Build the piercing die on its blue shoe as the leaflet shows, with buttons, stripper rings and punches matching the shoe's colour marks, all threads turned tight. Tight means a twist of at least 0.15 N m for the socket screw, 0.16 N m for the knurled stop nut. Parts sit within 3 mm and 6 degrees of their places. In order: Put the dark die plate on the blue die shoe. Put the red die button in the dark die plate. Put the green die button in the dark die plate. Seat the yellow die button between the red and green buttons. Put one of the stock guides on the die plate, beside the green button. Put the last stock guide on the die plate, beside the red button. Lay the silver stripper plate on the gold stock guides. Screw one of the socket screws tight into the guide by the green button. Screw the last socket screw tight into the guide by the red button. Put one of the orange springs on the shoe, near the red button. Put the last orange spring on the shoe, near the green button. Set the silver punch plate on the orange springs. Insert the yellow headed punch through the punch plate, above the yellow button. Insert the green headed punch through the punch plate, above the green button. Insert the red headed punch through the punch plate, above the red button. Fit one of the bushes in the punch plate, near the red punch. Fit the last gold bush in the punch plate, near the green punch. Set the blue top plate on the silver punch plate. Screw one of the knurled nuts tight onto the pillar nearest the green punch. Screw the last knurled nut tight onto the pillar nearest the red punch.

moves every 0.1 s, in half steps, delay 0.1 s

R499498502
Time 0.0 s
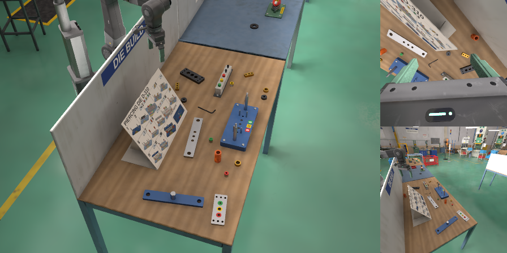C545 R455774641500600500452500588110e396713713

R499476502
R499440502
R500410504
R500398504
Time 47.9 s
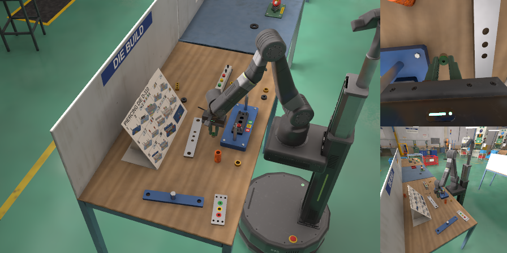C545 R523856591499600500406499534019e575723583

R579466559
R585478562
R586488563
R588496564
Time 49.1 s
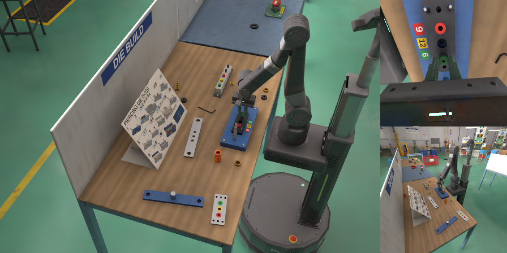C545 R559853618500600500406500534019e600714595

hold
hold
R500500500
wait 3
R501502498
R501506498
R500510500
R502512501
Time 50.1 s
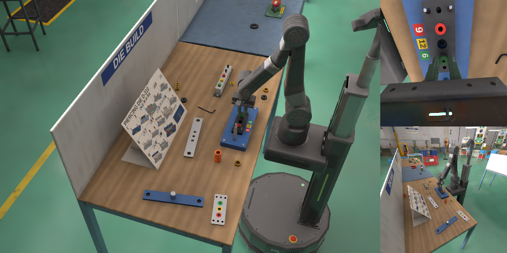C545 R559854617500600500406500534019e598715595

R500514500
R500520500
R500524500
R500528500
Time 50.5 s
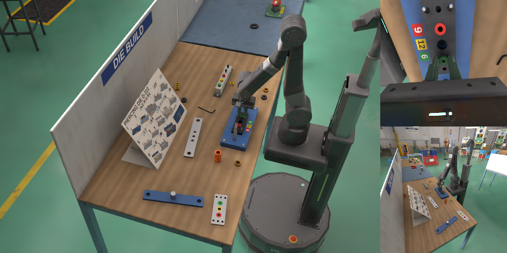C545 R559855618500600500406500534019e597715596

R500530500
R500530500
R500528500
R500526500
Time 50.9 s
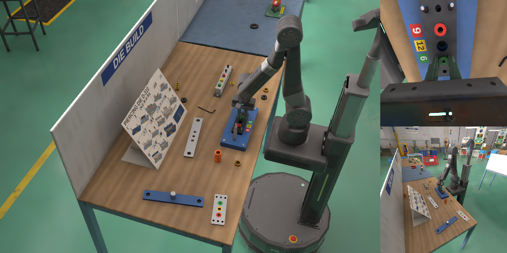C545 R560858618500600500406500533019e593716596

hold
hold
R500516500
R500508500500500500513
R500506500
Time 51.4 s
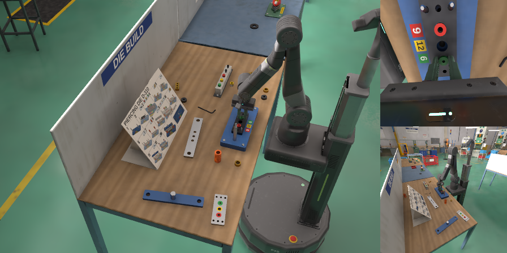C545 R560858618500600500406500533019e594716596

hold
hold
hold
hold
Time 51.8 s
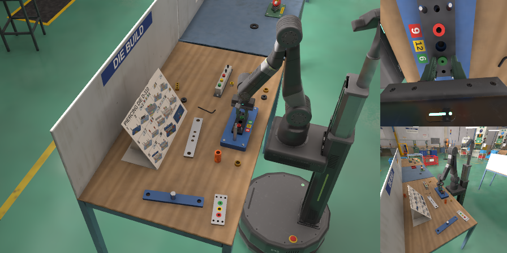C545 R559858618500600500406500533031e593716596

R505502498
R505486498
R504464500500500500506
R500440516502496501500
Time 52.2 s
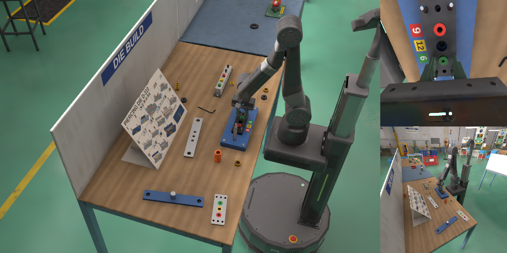C545 R559857618500600500406500534032e595715596

R497426533500490500500
R498422549500486500500
R496424560500482500500
R497432570500478500500
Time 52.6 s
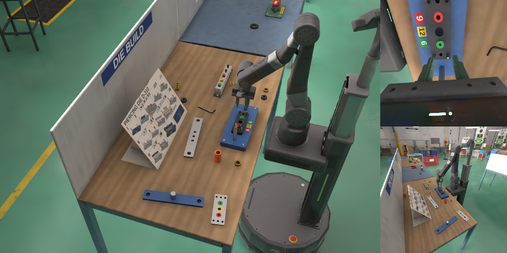C545 R559840626499600500403499526038e614712594

R495448578500476500500
R495480587501474498500
R493510593503474499500
R493534593503474499500
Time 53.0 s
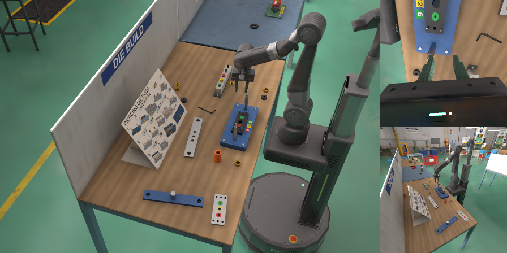C545 R558831641499600500400499510038e613713596

R494546588501474498500
R495552587500474500500
R495552587502474501500
R496552585503474499500
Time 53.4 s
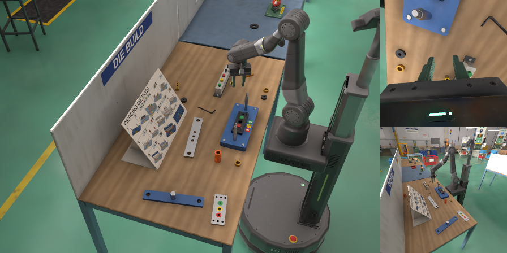C545 R557839661499600499401499490038e598716609

R494552584503474499500
R494552584502474501500
R495550582502476501500
R496546571502478501500
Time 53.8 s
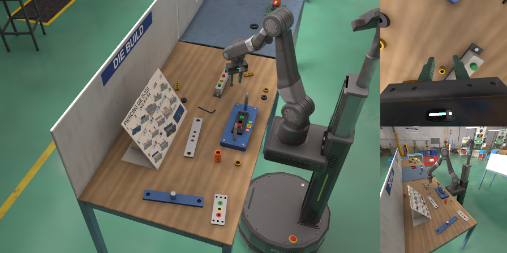C545 R556852682499600500405499468038e585725630

R498542556500482500500
R498536536501490498500
R499530518503494499500
R500516504
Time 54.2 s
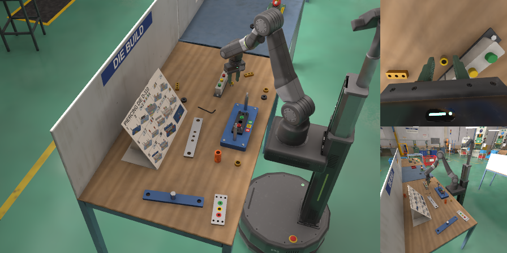C545 R555861693500600500409500458038e580732639

hold
hold
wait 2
R502498497
R503498495
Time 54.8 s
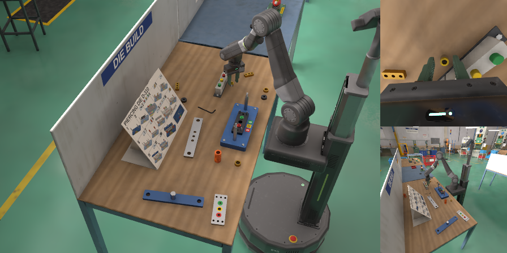C545 R555862694500600500410500457038e580732640

hold
hold
hold
R496498507
R492500514
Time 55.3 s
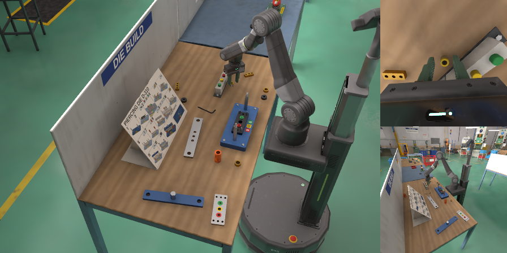C545 R555862694500600500410500457038e580732640

R494510510
R496516502
R499510497
hold
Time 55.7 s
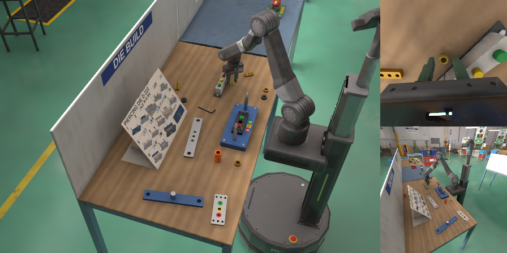C545 R553865696500600500410500457038e578734642

hold
hold
R501498498500500500463
hold
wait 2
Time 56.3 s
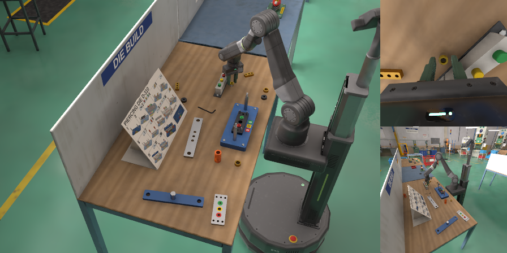C545 R554865696500600500410500457019e578734642

hold
hold
R501490498
R501472498
R502456480500504500500
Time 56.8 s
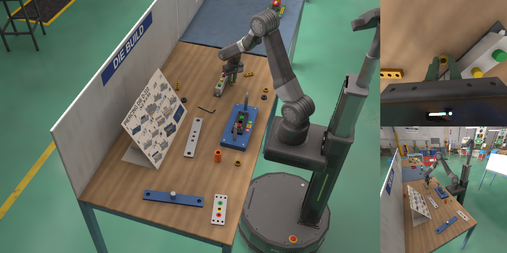C545 R553863696500600500410500457019e578734642

R503446449500508500500
R504448420500514500500
R505458402500516500500
R506466396500518500500
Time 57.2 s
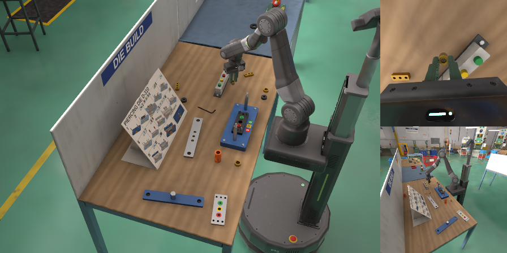C545 R554853683500600501407500464019e584726631

R505468393499518502500
R504468395499518502500
R504468395498518499500
R504468395498518499500
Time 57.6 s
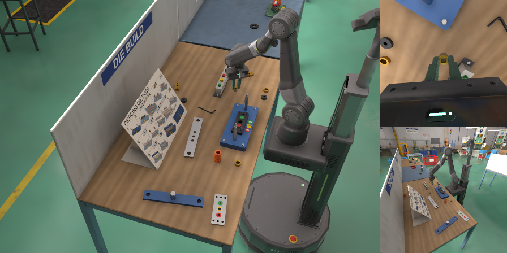C545 R555845658500600501402500479019e595717610

R504468395499518502500
R505476393499518502500
R505492393498520499500
R503512394498520499500
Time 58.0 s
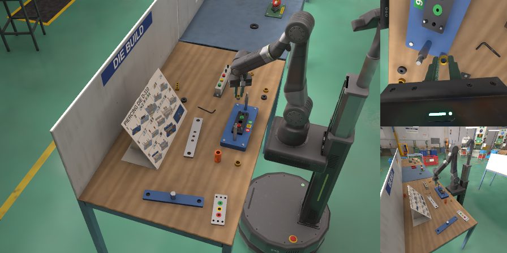C545 R556841634500600501400500493019e607713597

R502528395497518501500
R502536407497516501500
R502538423497514501500
R501536445497510501500
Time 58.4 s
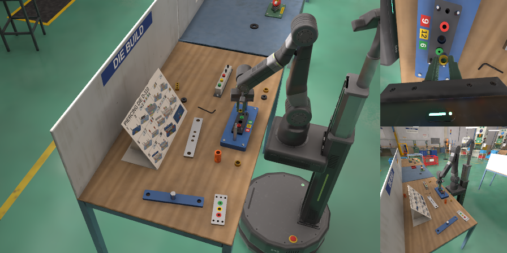C545 R557847616500600501400500505019e607713594

R499532469
R498524487500502500500
hold
hold
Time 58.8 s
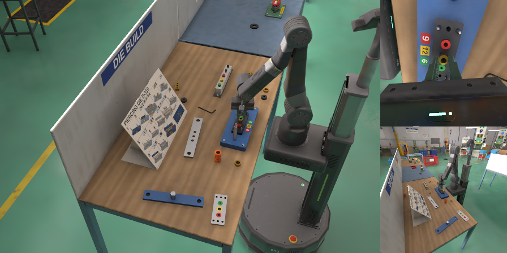C545 R557853610500600500400500508019e601714593

hold
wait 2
R501500503
R501502503
hold
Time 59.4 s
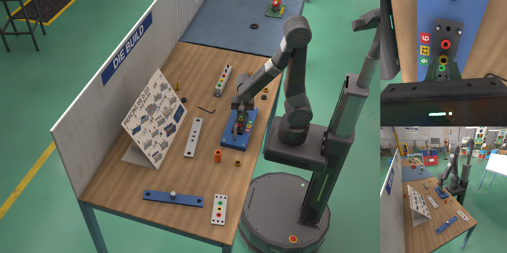C545 R557853611500600500400499508019e600714593

R500500500
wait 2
R502498501
hold
R502504501
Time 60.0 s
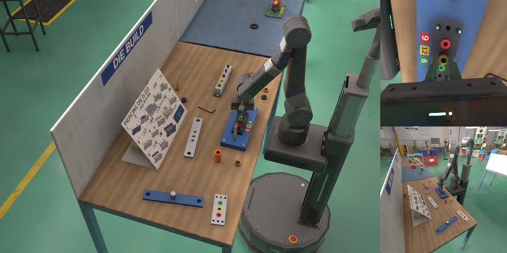C545 R557853611500600500400500508019e600714593

R500510500
R500512500
R500514500
R502520501
